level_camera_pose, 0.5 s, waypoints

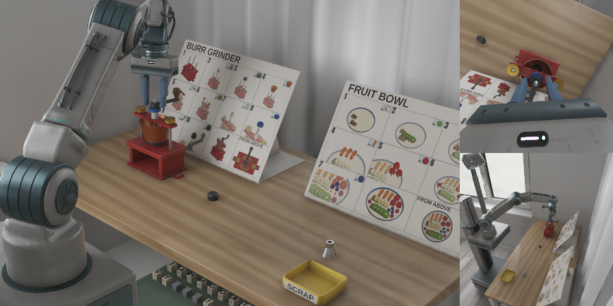R -189 672 1794, -3 99 -10, -95 0 32, 37. Camera 858, 0 41 91, 100 -1 0
R453668698497599490405500532037

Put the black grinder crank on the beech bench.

R453668698497599490405500532012
